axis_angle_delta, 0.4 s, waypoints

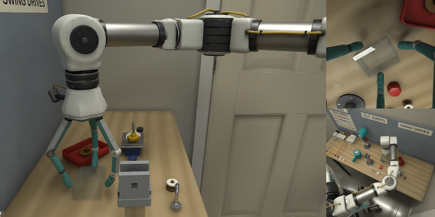R 548 145 28, 0 0 -100, -36 -93 0, 77, tips 0 -45 200, 39 22 200, -39 22 200. Base. Camera 174 432 361, 52 -78 -36, -82 -56 3

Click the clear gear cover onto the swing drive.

position: 0.0 0.0 0.0; rotation: -0.48 0.69 0.54 0.2; gripper: 6.2; thumb: 0.0 0.9 0.0; index: -0.7 -0.4 0.0; middle: 0.7 -0.4 0.0
base: 0.0 0.0 0.0
